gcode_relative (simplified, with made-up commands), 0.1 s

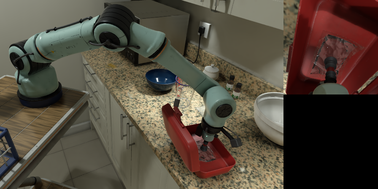R 220 -754 22, -3 4 -100, -94 34 4, 40. Camera -352 -674 592, 80 22 -55, 29 -96 4

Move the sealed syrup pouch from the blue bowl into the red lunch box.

G91 G1 X-0.9 Y0.1 Z15.8 A0.0 B0.0 C-0.5 S40.0
